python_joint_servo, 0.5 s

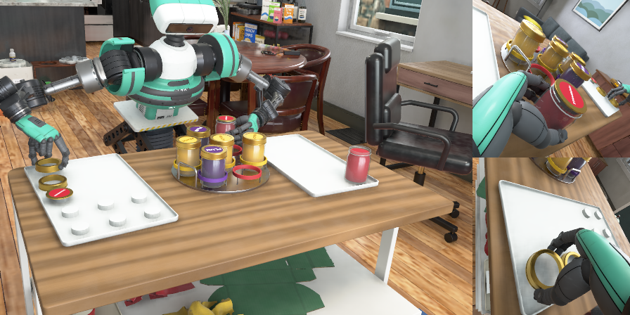R joints 147 122 -107 99 106 -91 -59, 345 -552 36, 1 0 -100, 75 67 1, 66, tips 15 6 125, 23 87 125, 6 86 125, -10 41 57, -22 41 52. L joints 37 60 -41 129 108 -24 28, 421 1 53, -33 -91 -25, -94 34 -2, 59, tips 15 -10 124, 21 -83 126, 5 -84 125, -13 -84 121, -27 -80 109. Torso joints 119. Base. Camera 1612 -965 580, -70 60 -37, 63 77 6
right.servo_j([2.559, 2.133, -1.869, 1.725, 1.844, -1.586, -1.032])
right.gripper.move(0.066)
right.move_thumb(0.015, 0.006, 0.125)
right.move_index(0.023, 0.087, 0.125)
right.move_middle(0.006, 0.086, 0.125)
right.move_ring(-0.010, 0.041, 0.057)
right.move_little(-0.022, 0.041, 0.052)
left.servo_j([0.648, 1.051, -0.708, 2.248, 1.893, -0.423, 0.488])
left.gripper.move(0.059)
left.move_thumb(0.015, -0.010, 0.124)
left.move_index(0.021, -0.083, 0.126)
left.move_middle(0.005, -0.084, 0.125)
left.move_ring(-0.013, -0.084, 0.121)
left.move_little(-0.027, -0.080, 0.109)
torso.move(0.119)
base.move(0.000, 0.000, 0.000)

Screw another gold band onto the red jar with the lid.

right.servo_j([2.522, 1.957, -1.882, 1.891, 2.073, -1.693, -1.155])
right.gripper.move(0.051)
right.move_thumb(0.016, 0.020, 0.124)
right.move_index(0.023, 0.080, 0.125)
right.move_middle(0.006, 0.080, 0.124)
right.move_ring(-0.010, 0.043, 0.056)
right.move_little(-0.021, 0.041, 0.052)
left.servo_j([0.641, 1.049, -0.707, 2.245, 1.900, -0.426, 0.480])
left.gripper.move(0.045)
left.move_thumb(0.015, -0.050, 0.114)
left.move_index(0.021, -0.060, 0.122)
left.move_middle(0.005, -0.070, 0.122)
left.move_ring(-0.012, -0.078, 0.121)
left.move_little(-0.029, -0.080, 0.109)
